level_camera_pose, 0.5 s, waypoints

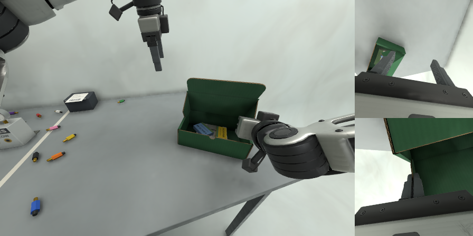R 236 220 307, 29 37 88, -95 -1 32, 2. L -61 59 442, 9 96 28, -2 -28 96, 85. Base. Head 18 34. Camera 346, 0 55 83, 100 0 0
R559555327529537588405499532002 L485515360509596528498472596085 B500500500 E500500

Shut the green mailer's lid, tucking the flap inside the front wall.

R559555327529536589405498532000 L516517354505598517527482595088
